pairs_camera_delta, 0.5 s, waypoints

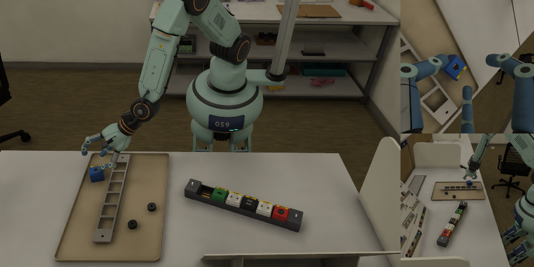R -339 80 1108, -69 62 36, -48 -77 42, 65, tips 0 -41 146, 35 20 146, -35 20 146. Base. Camera 855, 2 -79 -62

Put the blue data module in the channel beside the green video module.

position x=-24 y=+8 z=+15 rotation rx=+0.3 ry=-5.8 rz=-4.7 grip=-1 thumb thumb_x=+0 thumb_y=+0 thumb_z=+1 index index_x=+0 index_y=+0 index_z=+0 middle middle_x=+0 middle_y=+0 middle_z=+0 | base forward=+0 left=+0 turn_left=+0.0
